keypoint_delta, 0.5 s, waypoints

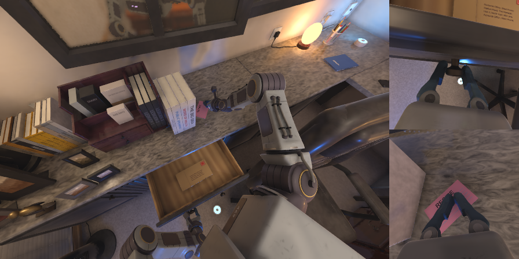R 71 648 507, -51 63 59, 76 0 65, 0. L -15 852 -92, -19 81 56, 95 0 32, 26. Base. Head -51 64. Camera 1505, 0 90 44, 100 0 0

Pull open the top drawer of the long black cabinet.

R473537516497499498504499503 L501501497521500507479500493 E500500
